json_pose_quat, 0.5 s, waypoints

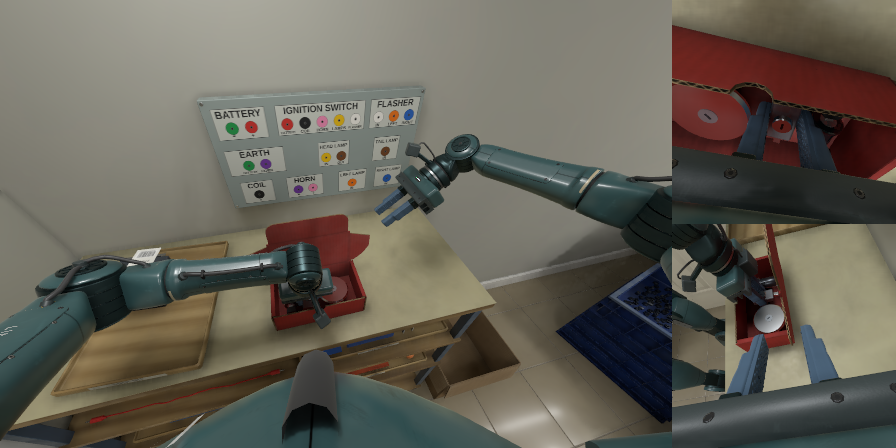R 525 -151 209, -13 75 -64, 99 17 0, 34. L 428 42 27, 26 5 -97, -16 99 1, 28. Base. Camera 113 -6 554, 75 -6 -66, -7 -100 0
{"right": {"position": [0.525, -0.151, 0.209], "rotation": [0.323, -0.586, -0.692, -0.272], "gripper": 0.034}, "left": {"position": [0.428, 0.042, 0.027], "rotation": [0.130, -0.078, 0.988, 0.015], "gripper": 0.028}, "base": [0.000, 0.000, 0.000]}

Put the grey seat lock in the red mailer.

{"right": {"position": [0.525, -0.151, 0.208]}, "left": {"position": [0.428, 0.042, 0.019], "rotation": [0.131, -0.078, 0.988, 0.014], "gripper": 0.018}}
